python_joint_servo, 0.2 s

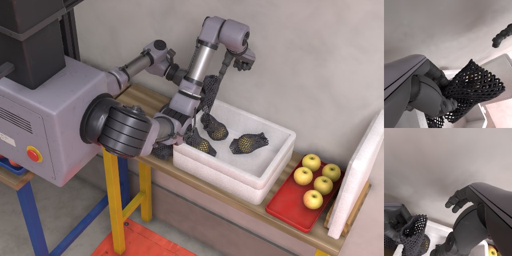R joints 46 -7 94 -1 -110 16, 617 -196 319, -11 23 -97, 98 -13 -14, 80, tips 15 -1 125, 25 94 126, 5 94 126, -11 40 66, -27 38 60. L joints 45 -15 49 60 -76 18, 599 -126 195, -51 -85 -15, -84 45 30, 6, tips 15 -36 124, 21 -56 125, 5 -57 125, -11 -40 64, -27 -38 58. Torso joints 518. Base. Camera -651 -794 1376, 63 36 -69, 53 -85 3
right.servo_j([0.807, -0.123, 1.640, -0.017, -1.915, 0.272])
right.gripper.move(0.080)
right.move_thumb(0.015, -0.001, 0.125)
right.move_index(0.025, 0.094, 0.126)
right.move_middle(0.005, 0.094, 0.126)
right.move_ring(-0.011, 0.040, 0.066)
right.move_little(-0.027, 0.038, 0.060)
left.servo_j([0.783, -0.270, 0.848, 1.044, -1.329, 0.320])
left.gripper.move(0.006)
left.move_thumb(0.015, -0.036, 0.124)
left.move_index(0.021, -0.056, 0.125)
left.move_middle(0.005, -0.057, 0.125)
left.move_ring(-0.011, -0.040, 0.064)
left.move_little(-0.027, -0.038, 0.058)
torso.move(0.518)
base.move(0.000, 0.000, 0.000)

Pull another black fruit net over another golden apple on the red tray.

right.servo_j([0.808, -0.115, 1.642, -0.011, -1.918, 0.270])
right.move_thumb(0.015, -0.002, 0.124)
right.move_index(0.025, 0.094, 0.125)
right.move_middle(0.005, 0.095, 0.125)
right.move_ring(-0.012, 0.041, 0.066)
right.move_little(-0.027, 0.037, 0.060)
left.servo_j([0.786, -0.275, 0.840, 1.044, -1.322, 0.316])
left.gripper.move(0.005)
left.move_little(-0.027, -0.038, 0.057)
base.move(0.001, -0.022, 0.000)
